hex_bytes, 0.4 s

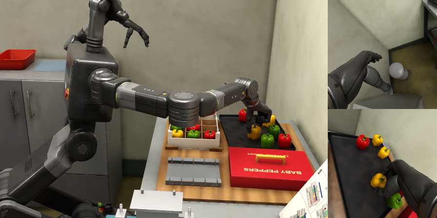R 363 653 1440, 0 100 0, 75 0 66, 29, tips 15 16 124, 15 77 126, 6 44 74, -10 41 66, -21 39 59. L -140 467 2054, 0 100 0, -96 0 -29, 96, tips 15 12 123, 21 -106 124, 4 -106 125, -13 -107 122, -28 -104 102. Base. Camera 1517, 0 37 93, 100 -1 0

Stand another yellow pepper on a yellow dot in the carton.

7FA7FB803800800800DE180B8537F68097B87EF8008037D18008007CA8038077E4800800800800800800000800800800800800800800800800800800800800800800800800800
